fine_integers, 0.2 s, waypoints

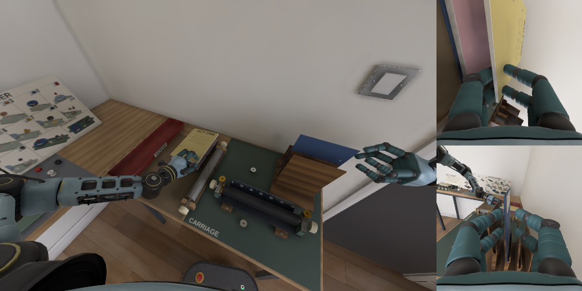R 452 -355 250, 21 98 -1, 96 -21 17, 18, tips 18 -17 131, 19 17 131, -19 17 131, -19 -17 131. L 518 180 76, 88 -36 -32, 35 3 93, 0, tips 19 -2 126, 19 -17 134, -19 -18 135, -19 -6 120. Base. Camera 132 12 586, 67 11 -74, 16 -99 0
45167,-35542,25036,-13062,-12519,-14790,1794,1836,-1710,13132,1857,1704,13143,-1857,1651,13128,-1857,-1696,13085,51837,18037,7584,15268,12236,6869,0,1904,-188,12604,1857,-1679,13428,-1857,-1779,13484,-1857,-562,11996,0,0,0

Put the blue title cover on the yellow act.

44745,-33277,24893,-13464,-12035,-15402,1764,1823,-1693,13119,1857,1672,13154,-1857,1684,13138,-1857,-1713,13122,51875,18771,6771,15111,11902,6680,0,1905,-592,12380,1857,-496,13045,-1857,-403,13037,-1857,-1255,11591,-4,24,0
